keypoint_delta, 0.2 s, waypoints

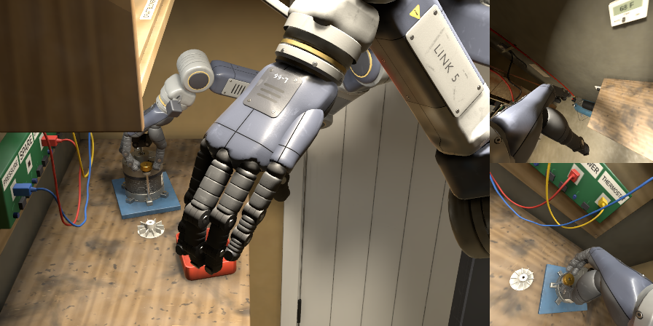R -213 702 1270, 1 100 0, -100 1 8, 29, tips 16 25 125, 24 69 125, 6 69 125, -10 40 65, -21 39 59. L -6 326 496, -7 100 6, 66 1 75, 96, tips 15 12 123, 21 -106 124, 4 -106 125, -13 -107 122, -28 -104 102. Base. Camera 1678, 0 48 88, 100 0 0

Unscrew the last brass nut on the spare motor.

R499500500485500483516499517t499506500i500495500m500495500r500500501l500500501 L500500500 B500500500
